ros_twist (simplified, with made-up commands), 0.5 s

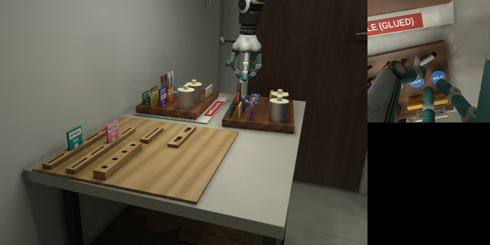R 534 -410 921, 3 -4 -100, -87 -49 0, 23, tips 0 -19 147, 113 -37 129, 11 16 146, -11 16 147, -112 -36 129. Base. Camera 292 881 1174, 33 -88 -33, -93 -36 1

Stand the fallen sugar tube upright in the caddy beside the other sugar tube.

twist: {linear: {x: 0.001, y: -0.006, z: -0.055}, angular: {x: 0.00, y: 0.00, z: 0.00}}
gripper: {position: 0.023}
thumb: {thumb_x: 0.000, thumb_y: 0.000, thumb_z: 0.000}
index: {index_x: 0.000, index_y: 0.000, index_z: 0.000}
middle: {middle_x: 0.000, middle_y: 0.000, middle_z: 0.000}
ring: {ring_x: 0.000, ring_y: 0.000, ring_z: 0.000}
little: {little_x: 0.000, little_y: 0.000, little_z: 0.000}
cmd_vel: {linear: {x: 0.000, y: 0.000}, angular: {z: 0.000}}
